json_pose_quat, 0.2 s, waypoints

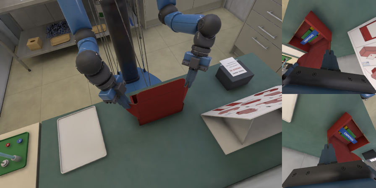R 608 -123 987, 26 29 -92, -78 63 -2, 2. L 609 145 986, 37 -40 -84, 77 64 3, 2. Base. Camera 931 -118 1514, -55 10 -83, 32 94 -10
{"right": {"position": [0.608, -0.123, 0.987], "rotation": [0.186, -0.426, 0.882, 0.077], "gripper": 0.002}, "left": {"position": [0.609, 0.145, 0.986], "rotation": [0.263, 0.409, 0.867, -0.109], "gripper": 0.002}, "base": [0.000, 0.000, 0.000]}

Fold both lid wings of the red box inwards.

{"right": {"position": [0.603, -0.118, 0.987], "rotation": [0.197, -0.359, 0.910, 0.064], "gripper": 0.000}, "left": {"position": [0.602, 0.139, 0.984], "rotation": [0.275, 0.343, 0.893, -0.092], "gripper": 0.000}}
